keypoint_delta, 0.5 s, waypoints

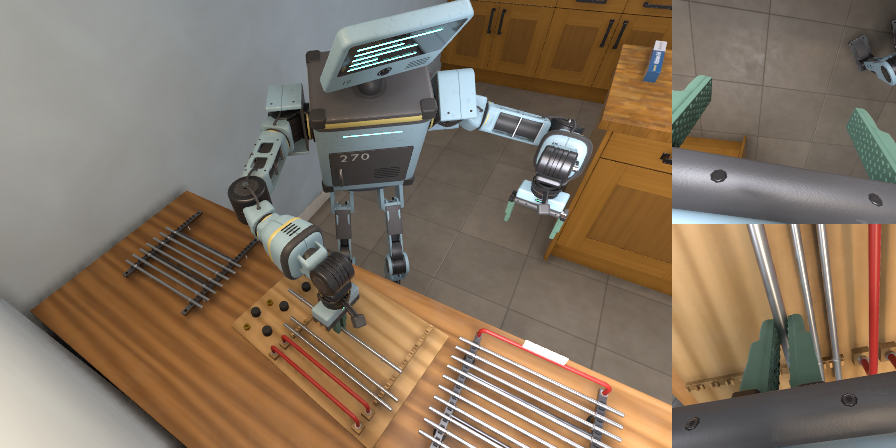R -55 829 467, 0 100 0, -65 0 -76, 9. L 473 775 720, 0 100 1, -80 -1 61, 110. Base. Camera 1754, -5 71 70, 100 8 0

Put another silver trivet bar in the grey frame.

R397467590493500495505500508 L499500500501499500501499500 B500500500
